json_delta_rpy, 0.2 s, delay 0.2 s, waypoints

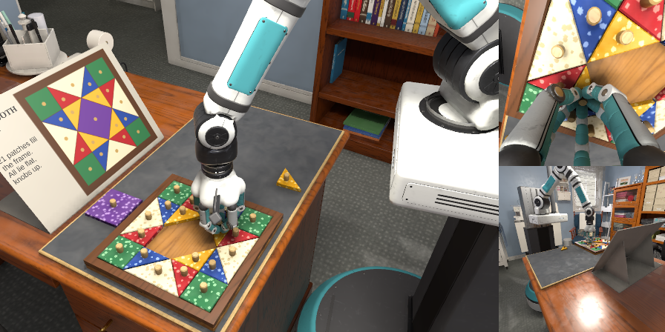R 478 209 56, 0 0 -100, 81 -59 0, 11, tips 0 -12 146, 12 -4 147, 9 12 147, -8 11 147, -11 -4 147. Base. Camera 241 770 704, 23 -74 -63, -95 -30 1

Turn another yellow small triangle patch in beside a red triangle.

{"arm": {"position": {"x": -0.3, "y": -0.6, "z": -1.4}, "rotation": {"roll": 0.4, "pitch": 0.1, "yaw": -0.6}, "grip": 0.10, "thumb": {"thumb_x": 0.0, "thumb_y": -3.9, "thumb_z": -1.4}, "index": {"index_x": 2.8, "index_y": -1.2, "index_z": -1.1}, "middle": {"middle_x": 2.5, "middle_y": 2.8, "middle_z": -1.1}, "ring": {"ring_x": -2.4, "ring_y": 2.9, "ring_z": -1.2}, "little": {"little_x": -3.9, "little_y": -1.1, "little_z": -1.3}}, "base": {"forward": 0.4, "left": 0.4, "turn_left": -0.1}}
